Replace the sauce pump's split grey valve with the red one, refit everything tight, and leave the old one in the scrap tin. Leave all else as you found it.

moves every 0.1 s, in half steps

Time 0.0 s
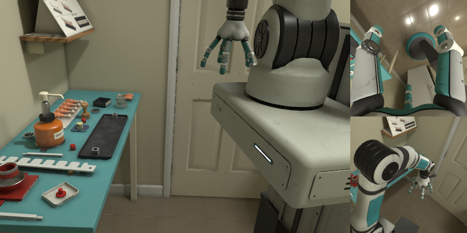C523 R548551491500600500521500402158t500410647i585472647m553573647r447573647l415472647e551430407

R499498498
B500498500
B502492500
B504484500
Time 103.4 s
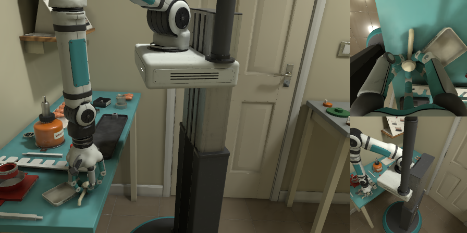C523 R435640434500600500440500580030t500478649i522493648m514519648r486519649l478493648e440476440

Rt500508494i490503493m494491493r507491492l510503493
Rt500513491i483505488m489486488r511485488l517505488
Rt500514492i482506489m488485489r511484489l518506489
Rt500513493i483505490l517506490
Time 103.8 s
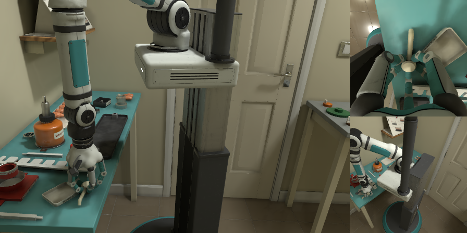C523 R435640434500600500440500580028t500479647i521494646m513518646r487519646l479493646e440476440

Ri484505491m489486491
Rr510484490
hold
R501494502
R501476502
R499456504499498502500
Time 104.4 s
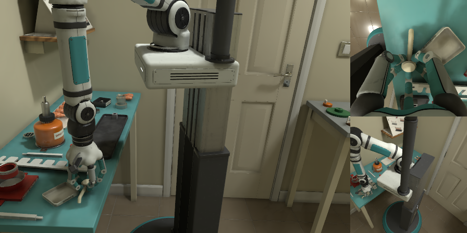C523 R435638434500600500440500580028t500479646i521494646m513518646r487519646l479493646e441474440

R487440519499486502500
R473430540500474500500
R460430558500468500500
R452434566500462500500
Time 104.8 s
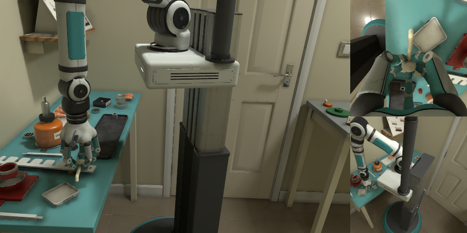C523 R428623443499600500425500566028t500479646i521494646m513518646r487519646l479493646e441461452

R448436571500458500500
R448438573500456500500
R448442573500452500500
R445446574502450501500
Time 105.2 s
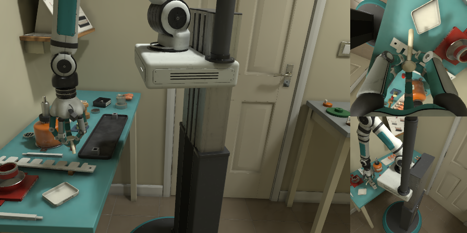C523 R416609458500600499407500537028t500479646i521494646m513518646r487519646l479493646e440450469

R445448576502450501500
R445448576502450501500
R443448576502450501500
R443450576502450501500
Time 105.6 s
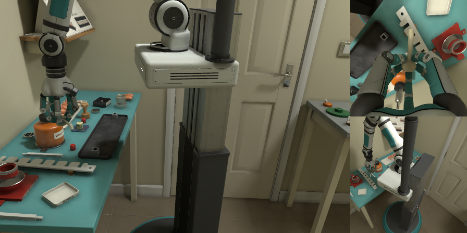C523 R403598474500600499400500501028t500479646i521494646m513518646r487519646l479493646e443443484

R442452578502450501500
R442454580502452501500
R442456580500454500500
R442458580500454500500
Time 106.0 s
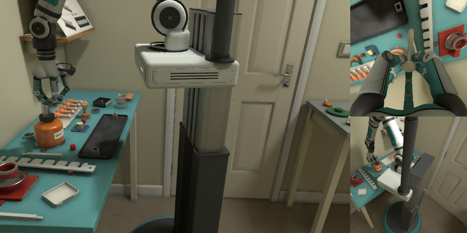C523 R390589491500600499406500466028t500479646i521494646m513518646r487519646l479493646e445440494

R442462580502456501500
R442466578502460501500
R449480569502468501500
R458494557501476502500
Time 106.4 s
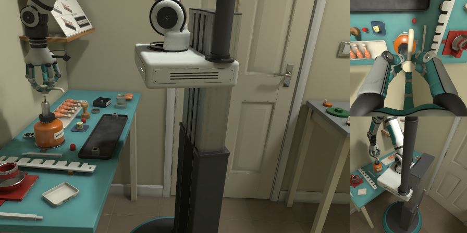C523 R377583507500600499419500441028t500479646i521494646m513518646r487519646l479493646e443442502

R476512535501484502500
R492524514500492500500i485506492m488487491r509483490l516506491
R499518504
R502506501
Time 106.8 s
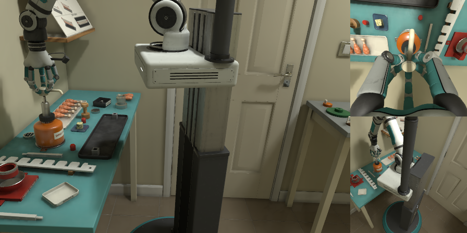C523 R375587510500600499422500437028t500479646i521494646m513519646r486518646l479493646e439445504

hold
hold
R502502501t500516492i481506489m487482488r513480487l520508488
R502508501502500501500t500524485i469510478m480473477r520471476l531512477
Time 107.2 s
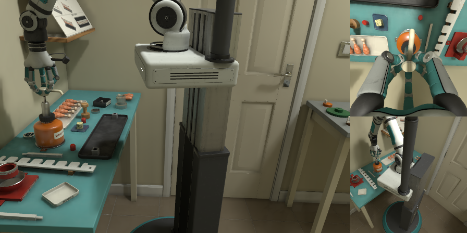C523 R375588510500600500422500437028t500479646i521494646m513518646r486518646l479493646e439445504

R502512501t500528481i465511472m477469471r522467470l536513471
R502514499i465511472r523467469
R502514501i465511473l536514471
R502514501
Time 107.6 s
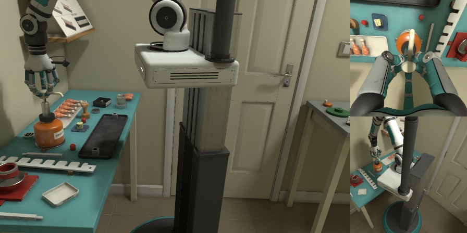C523 R375590510500600500422500437027t500480646i520495645m512518645r486518646l479493646e437447504

R502518501
R502518501
R502522501
R502526501i465510472m479469472r523468471l536512471
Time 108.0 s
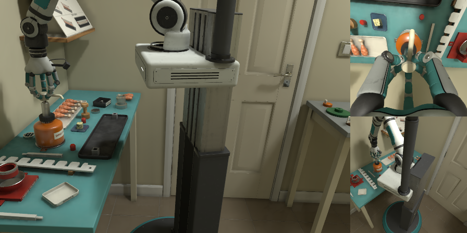C523 R375592510500600500422500437027t500480646i520495645m512518645r487518646l480493646e435448504

R502524501
R502528501
hold
hold
R501518502
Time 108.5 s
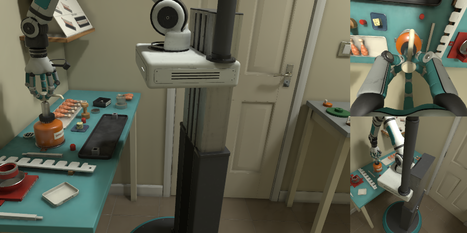C523 R375592510499600500422499437026t500480646i520494645m512518645r487518646l480493645e435448504

R503508503
R504500501
R502494501
R502492501
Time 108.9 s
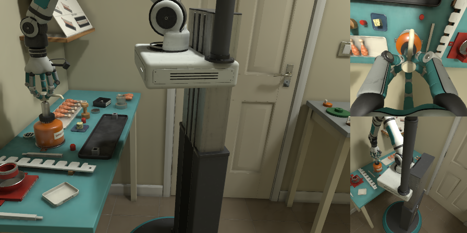C523 R375592510500600500422500437027t500480646i520494645m512518645r487518646l480493645e436448504

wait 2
R503494503t500515492i480506488m488483488r513482488l520507488
R501496502t500499500i499500500m500499500r500499500l501500500
R502498501i500499500m500499500r499500500l500499500
Rm500500499l500500499
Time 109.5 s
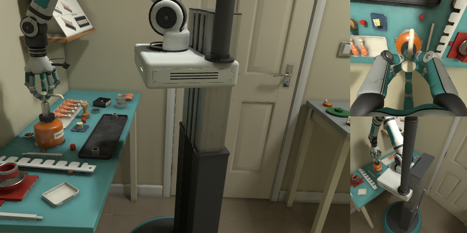C523 R375592510500600500422500437031t500477646i522494646m514519646r486519647l478492646e436447504

Rt500500499i500500499m500500499r500500499l500500499
R503494503t500500499i500500499m500500499r500500499l500500499
R504474501t500495499i504499499m502503499r498503499l496499499
R506452502t500490500i509497500m506508500r495507500l491498500
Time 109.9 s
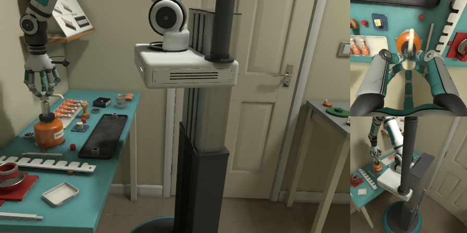C523 R375588510500600500422500437036t500474645i524493645m515521645r484521646l476491645e437446504

R519438499t500488501i512495501m508511501r493510500l489497501
R538434498t500490501i511496501l490497501
R566440493m504504501
R591450491
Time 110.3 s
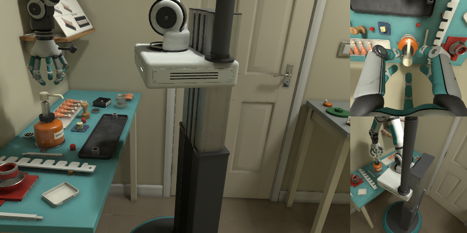C523 R386575509499600500422500437059t500463646i535489646m522530646r478530646l465488646e450437503

R602460490
R598468489
R581478490
R559486495
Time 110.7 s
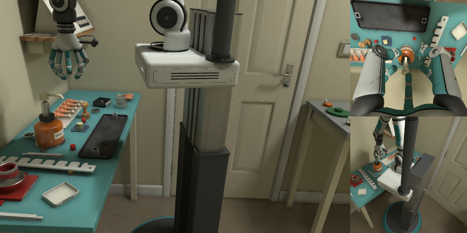C523 R405569507499600500422500437059t500462646i536488646m523530647r478531646l464488646e469429501

R532492498
hold
hold
R499500502
